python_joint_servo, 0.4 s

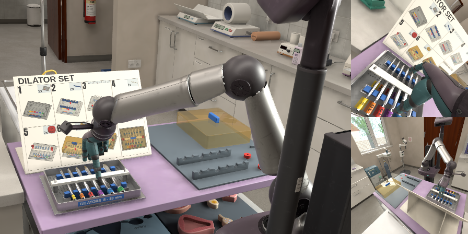R joints -72 30 -26 87 -24 48 67, 460 387 75, -1 -5 -100, 100 -5 -1, 96, tips 15 -12 123, 23 104 125, 6 106 125, -10 40 66, -22 39 60. Torso joints 609. Base. Camera -605 758 679, 80 -47 -36, -48 -87 8
arm.servo_j([-1.261, 0.527, -0.460, 1.519, -0.425, 0.830, 1.169])
arm.gripper.move(0.096)
arm.move_thumb(0.015, -0.012, 0.123)
arm.move_index(0.023, 0.104, 0.125)
arm.move_middle(0.006, 0.106, 0.125)
arm.move_ring(-0.010, 0.040, 0.066)
arm.move_little(-0.022, 0.039, 0.060)
torso.move(0.609)
base.move(0.000, 0.000, 0.000)

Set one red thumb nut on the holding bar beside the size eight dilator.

arm.servo_j([-1.147, 0.400, -0.429, 1.689, -0.432, 0.648, 0.960])
arm.gripper.move(0.066)
arm.move_thumb(0.015, 0.009, 0.124)
arm.move_index(0.024, 0.086, 0.125)
arm.move_middle(0.006, 0.085, 0.125)
arm.move_little(-0.021, 0.039, 0.060)
